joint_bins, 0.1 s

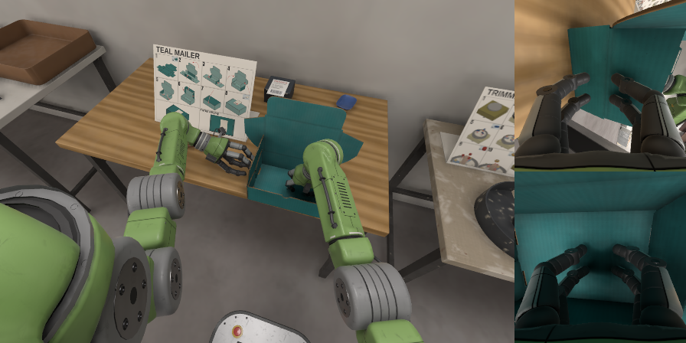R joints -23 0 68 29 29 -96 140, 580 22 805, 26 12 -96, 5 -99 -11, 36, tips 19 -26 147, 18 26 147, -18 25 146, -18 -26 147. L joints 26 19 52 11 103 -130 117, 567 214 862, 9 -86 -50, 1 -50 87, 30, tips 18 23 147, 18 -23 147, -18 -23 147, -18 23 146. Torso joints 662. Base. Camera 99 25 1500, 57 19 -80, 31 -95 0

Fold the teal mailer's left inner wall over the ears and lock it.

128 128 128 128 128 128 128 72 128 128 128 128 128 128 128 128 128 128 128 128 126 116 136 135 125 136 126 57 128 128 128 128 130 128 128 128 128 128 128 128 128 128 128 128
